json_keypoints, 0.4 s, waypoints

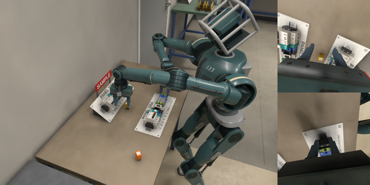R 291 -137 46, 0 0 -100, -87 50 0, 33. L 576 34 130, 0 0 -100, 92 -39 0, 62. Base. Camera 613 957 915, -11 -79 -61, -99 13 1
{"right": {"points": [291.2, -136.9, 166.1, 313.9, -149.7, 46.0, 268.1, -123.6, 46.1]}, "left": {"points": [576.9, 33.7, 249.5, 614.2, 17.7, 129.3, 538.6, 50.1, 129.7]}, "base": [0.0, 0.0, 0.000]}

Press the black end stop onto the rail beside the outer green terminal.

{"right": {"points": [290.7, -136.5, 166.1, 309.3, -146.9, 46.1, 272.7, -126.4, 46.0]}, "left": {"points": [575.5, 33.6, 250.5, 613.5, 17.5, 130.5, 538.2, 50.5, 130.4]}, "base": [0.0, -0.2, 0.000]}
